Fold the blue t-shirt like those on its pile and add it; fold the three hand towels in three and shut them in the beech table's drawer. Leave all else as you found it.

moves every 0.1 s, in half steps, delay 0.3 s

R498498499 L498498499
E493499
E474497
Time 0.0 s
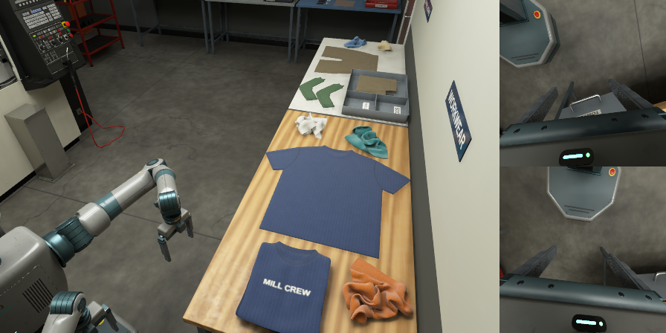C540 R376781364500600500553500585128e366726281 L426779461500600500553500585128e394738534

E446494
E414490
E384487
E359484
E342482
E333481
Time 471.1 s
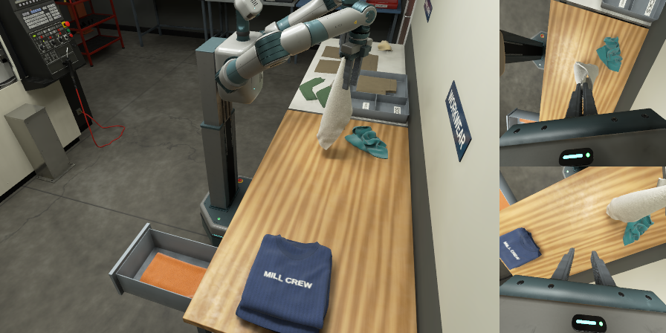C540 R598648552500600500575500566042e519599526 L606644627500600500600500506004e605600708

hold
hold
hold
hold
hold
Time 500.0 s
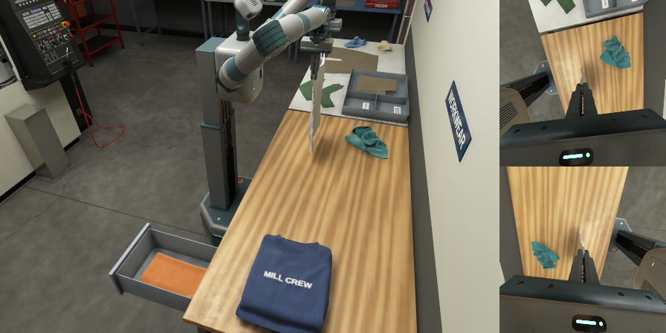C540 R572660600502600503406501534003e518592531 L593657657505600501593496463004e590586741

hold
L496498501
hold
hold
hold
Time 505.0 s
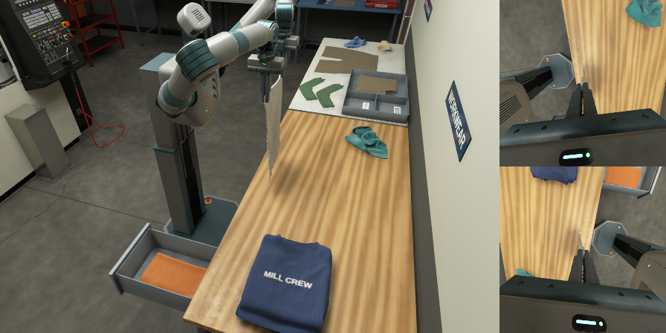C540 R513659544500600500405500532003e464590480 L533659602499600501595501468004e536588690

B476452500
B478457501
B482464501
B485471500
B490479500
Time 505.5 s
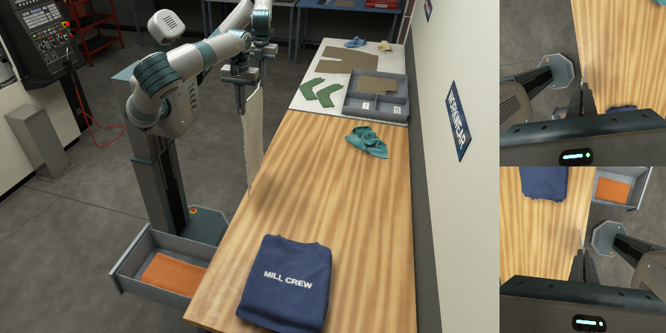C540 R491659522500600501405500531003e441590457 L510659580499600501595501468004e513588667

B493487500
B497494500
hold
hold
hold
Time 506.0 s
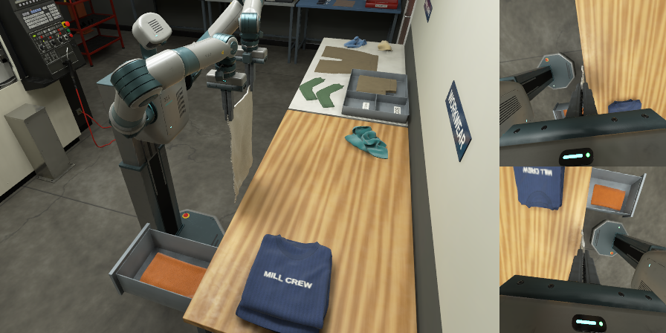C540 R481659513500600501405500531003e430590446 L500659571499600501595501468004e501588656

hold
hold
hold
hold
hold
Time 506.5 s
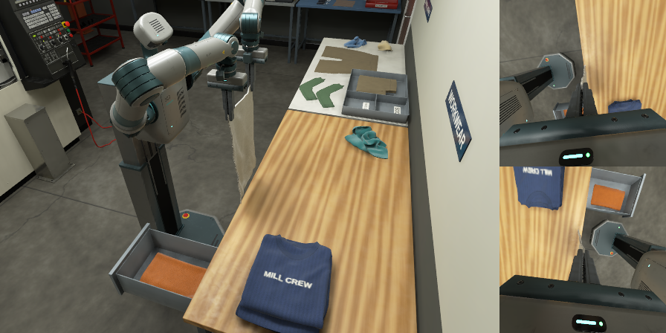C540 R482659513500600500405500531003e430590446 L501659571499600500595501468004e501588656

hold
hold
hold
hold
hold
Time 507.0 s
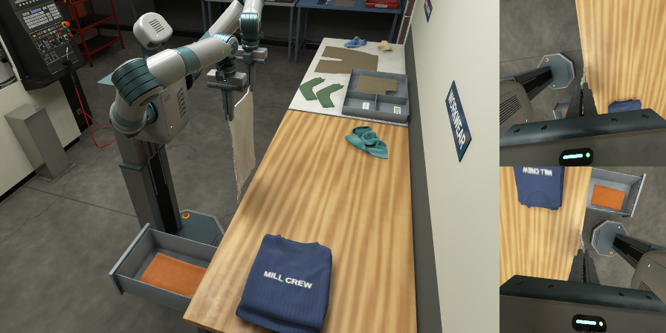C540 R482659513500600500405500531003e429590446 L501659571499600500595501468004e501588656

hold
hold
hold
hold
hold
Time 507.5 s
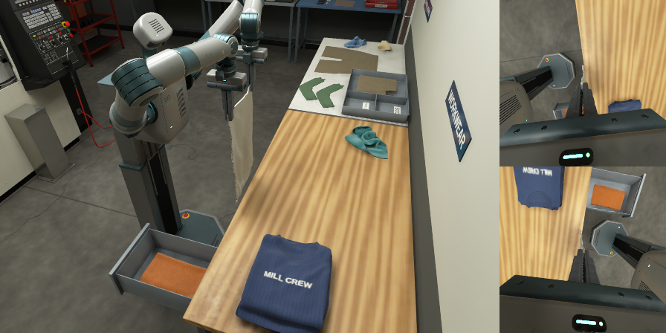C540 R482659513500600500405500531003e429590446 L501659571499600500595501468004e501588656

hold
hold
hold
hold
hold
